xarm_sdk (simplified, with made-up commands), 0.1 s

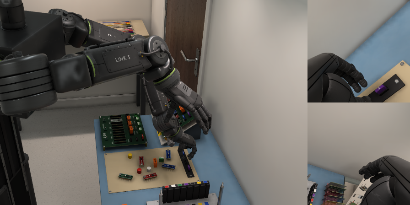R 560 -101 502, 0 0 -100, 100 0 0, 81, tips 13 -10 103, 18 89 104, 3 90 105, -11 90 102, -24 88 86. L 531 283 65, 0 0 -100, -90 -44 0, 13, tips 13 -26 104, 20 -52 106, 6 -52 105, -8 -34 56, -18 -33 50. Base. Camera 640 -829 1020, -19 82 -54, 97 24 3
right.set_servo_cartesian([560.3, -101.1, 502.1, -179.9, 0.1, 89.9])
right.set_gripper_position(850)
right.move_thumb(12.5, -10.4, 103.3)
right.move_index(17.7, 89.0, 104.3)
right.move_middle(3.3, 89.6, 105.3)
right.move_ring(-10.5, 89.9, 102.2)
right.move_little(-23.7, 87.8, 85.8)
left.set_servo_cartesian([531.1, 283.0, 64.9, 179.8, 0.2, -63.9])
left.set_gripper_position(142)
left.move_thumb(12.9, -26.1, 104.2)
left.move_index(19.9, -52.1, 105.6)
left.move_middle(5.7, -52.2, 105.2)
left.move_ring(-8.1, -33.7, 55.7)
left.move_little(-17.6, -33.0, 49.9)
base.move(0.0, 0.0, 0.0)

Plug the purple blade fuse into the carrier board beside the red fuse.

right.set_servo_cartesian([560.0, -100.9, 502.2, -179.9, 0.0, 89.9])
left.set_servo_cartesian([546.8, 274.0, 50.9, 180.3, 0.2, -64.9])
left.set_gripper_position(141)
left.move_thumb(12.8, -25.9, 104.2)
left.move_index(19.9, -51.7, 105.6)
left.move_middle(5.7, -52.1, 105.3)
left.move_little(-17.4, -32.9, 50.1)
base.move(-0.2, -0.1, 0.0)
